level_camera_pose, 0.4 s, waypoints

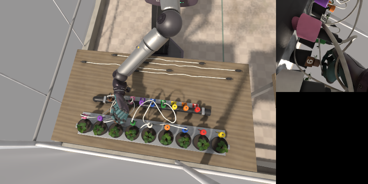R -174 788 111, -58 21 -79, 76 -22 -62, 0, tips 8 42 104, 19 60 108, 7 45 63, -10 44 55, -22 42 50. Base. Camera 909, -7 95 32, 100 7 0
R456697278442521421576478438000t500500500i500500500m500500500r500500500l500500500 B500500500

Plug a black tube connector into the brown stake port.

R456697278442521422576479438000t507489503i499503499m500498507r500498507l501498507
